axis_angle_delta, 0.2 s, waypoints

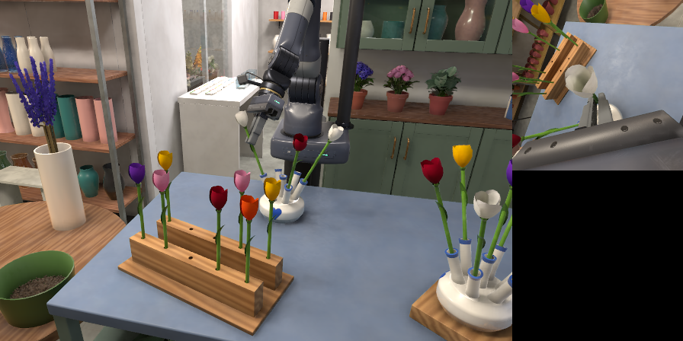R 496 -104 205, 51 -28 -82, -76 -59 -27, 6. Base. Camera 1380 83 516, -90 -18 -41, -20 98 2

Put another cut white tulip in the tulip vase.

position: 0.1 0.4 -0.9; rotation: 0.46 -0.65 0.61 0.1; gripper: 0.8
base: 0.0 0.0 0.0
